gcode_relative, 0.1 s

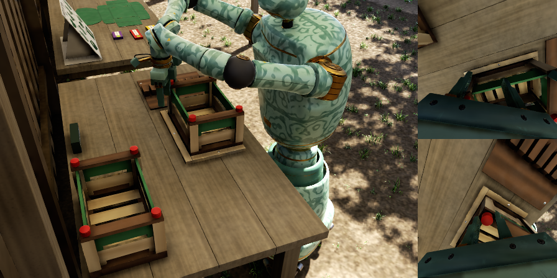R 500 -174 157, 0 0 -100, -71 -70 0, 33. L 571 5 196, -1 0 -100, -51 -86 0, 66. Base. Camera 837 1157 869, -28 -76 -59, -94 35 0

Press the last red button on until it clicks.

T1 G91 G1 X-0.3 Y-0.4 Z7.7
